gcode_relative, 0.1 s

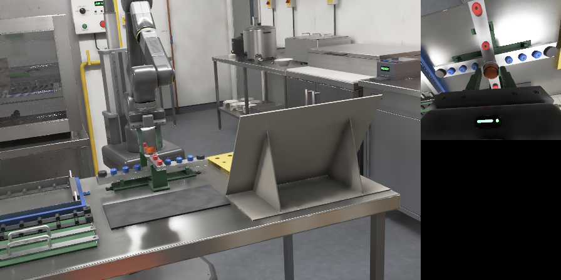R 456 -133 113, 0 0 -100, 30 95 0, 43. Base. Camera 1858 -686 524, -85 47 -26, 50 86 -8

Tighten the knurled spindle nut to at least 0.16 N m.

G91 G1 X-0.2 Y-0.2 Z-0.7 A0.0 B0.0 C11.7 S42.7
